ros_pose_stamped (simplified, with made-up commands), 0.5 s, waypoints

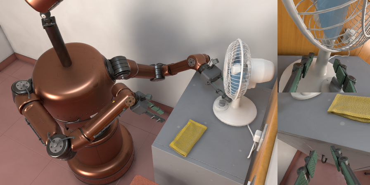R 379 385 809, 10 64 -76, 97 -23 -6, 41. L 438 741 890, 92 33 -19, 34 -94 0, 58. Camera 1184 143 1839, -69 13 -71, 27 96 -9
right_pose: {position: {x: 0.3788, y: 0.3853, z: 0.8086}, orientation: {x: -0.740, y: -0.576, z: -0.254, w: 0.235}}
right_gripper: {position: 0.0405}
left_pose: {position: {x: 0.4384, y: 0.7406, z: 0.8905}, orientation: {x: -0.761, y: -0.134, z: -0.625, w: 0.110}}
left_gripper: {position: 0.0583}

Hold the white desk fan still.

right_pose: {position: {x: 0.4029, y: 0.4369, z: 0.8699}, orientation: {x: -0.592, y: -0.646, z: -0.294, w: 0.381}}
right_gripper: {position: 0.0436}
left_pose: {position: {x: 0.4532, y: 0.7471, z: 0.8870}, orientation: {x: -0.761, y: -0.134, z: -0.625, w: 0.111}}
